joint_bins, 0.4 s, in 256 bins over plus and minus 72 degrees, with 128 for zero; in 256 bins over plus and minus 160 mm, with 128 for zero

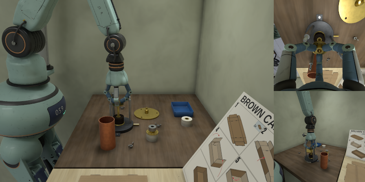R joints -1 25 131 0 19 23, 359 6 906, 0 0 -100, 93 -38 0, 18, tips 0 -17 132, 15 8 132, -15 8 132. Torso joints 315. Camera 553 -808 1274, -13 93 -35, 99 14 0

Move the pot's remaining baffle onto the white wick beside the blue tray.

127 117 116 128 152 130 5 128 128 128 128 128 128 129 127 127 128
